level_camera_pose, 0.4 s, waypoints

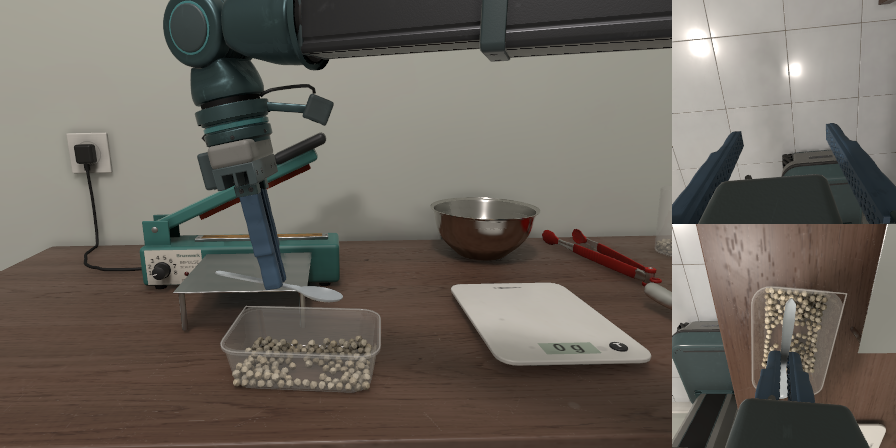R -67 161 435, 19 98 -2, 10 0 99, 6. L -264 166 -161, 0 100 0, -1 0 100, 80. Camera 277, 0 24 97, 100 2 0
R483540359519598498510500599006 L434541210500600500499500600080

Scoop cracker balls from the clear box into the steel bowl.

R482541360490599501510500599000
